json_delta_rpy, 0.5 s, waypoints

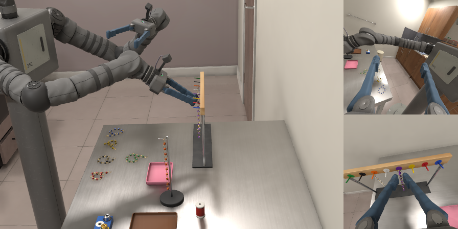R 790 -85 198, 80 21 -56, 26 -97 1, 13. L 452 103 349, -27 -96 -7, -95 25 17, 124. Camera 1223 -1487 871, -31 84 -44, 95 32 -6

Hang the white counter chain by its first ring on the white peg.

{"right": {"position": {"x": -31.8, "y": 17.0, "z": 0.2}, "rotation": {"roll": 0.4, "pitch": 0.5, "yaw": 0.0}}, "left": {"position": {"x": -0.1, "y": -0.2, "z": 0.0}}}
